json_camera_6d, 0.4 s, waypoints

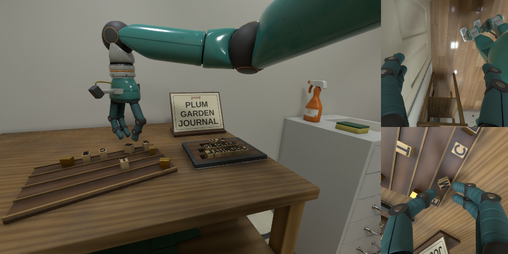R -168 19 446, 0 96 28, -86 -14 49, 26, tips 0 -22 146, 12 21 146, -12 21 146. L -301 3 -284, -1 96 27, 96 -7 26, 126, tips 0 75 145, 12 -74 147, -12 -74 147. Base. Head -46 16. Camera 200, 0 -96 -27
{"right": {"position": [-0.168, 0.019, 0.446], "rotation": [-0.509, 0.235, -0.828, -0.861, -0.143, 0.489], "gripper": 0.026, "thumb": [0.000, -0.022, 0.146], "index": [0.012, 0.021, 0.146], "middle": [-0.012, 0.021, 0.146]}, "left": {"position": [-0.301, 0.003, -0.284], "rotation": [-0.271, -0.267, 0.925, 0.963, -0.066, 0.263], "gripper": 0.126, "thumb": [0.000, 0.075, 0.145], "index": [0.012, -0.074, 0.147], "middle": [-0.012, -0.074, 0.147]}, "base": [0.000, 0.000, 0.000], "head": [-0.799, 0.276]}

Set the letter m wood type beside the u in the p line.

{"right": {"position": [-0.168, 0.043, 0.452], "rotation": [-0.489, 0.257, -0.833, -0.872, -0.133, 0.471], "gripper": 0.025, "thumb": [0.000, -0.023, 0.146], "index": [0.012, 0.022, 0.146], "middle": [-0.012, 0.020, 0.146]}, "left": {"position": [-0.301, 0.003, -0.284], "rotation": [-0.271, -0.266, 0.925, 0.963, -0.066, 0.263], "gripper": 0.126, "thumb": [0.000, 0.075, 0.145], "index": [0.012, -0.074, 0.147], "middle": [-0.012, -0.074, 0.147]}, "base": [0.000, 0.000, 0.000], "head": [-0.799, 0.276]}
